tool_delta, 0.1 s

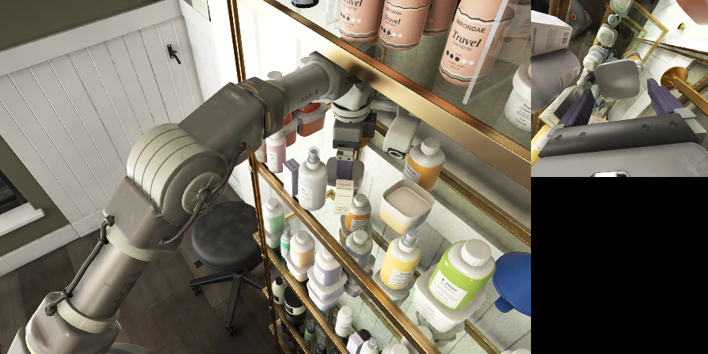R 129 561 538, 5 100 -1, 27 0 96, 94. Camera 602, -5 74 67, 100 7 0

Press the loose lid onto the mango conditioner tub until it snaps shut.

R502500504500502501500
